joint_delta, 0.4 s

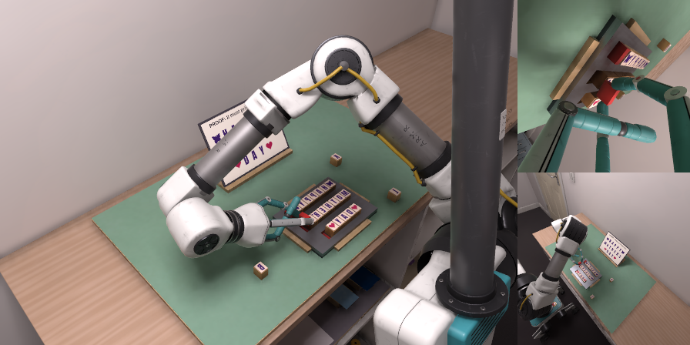R joints 145 -9 -127 94 -54 111 -19, 431 -69 59, -8 -85 -52, 12 -53 84, 47, tips 0 53 154, 17 8 202, -17 8 202. Torso joints 152. Base. Camera 17 447 780, 54 -52 -66, -69 -72 0

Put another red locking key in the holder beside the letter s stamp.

R490503498507495483511485t500499501i494499499m506499499 B500500500
